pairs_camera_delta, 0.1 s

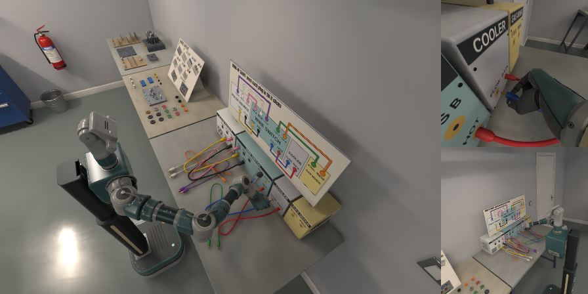R 261 315 1154, 47 35 81, 48 67 -57, 4, tips 18 33 124, 16 59 125, 7 45 62, -10 43 56, -23 42 51. Base. Camera 1979, 1 -65 -76

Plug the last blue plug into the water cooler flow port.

position x=+3 y=-2 z=+4 rotation rx=+0.0 ry=+0.0 rz=+0.0 grip=-4 thumb thumb_x=+0 thumb_y=+18 thumb_z=-6 index index_x=+3 index_y=-18 index_z=-7 middle middle_x=+0 middle_y=+0 middle_z=+0 ring ring_x=+0 ring_y=+0 ring_z=+0 little little_x=+0 little_y=+0 little_z=+0 | base forward=+0 left=+0 turn_left=+0.0
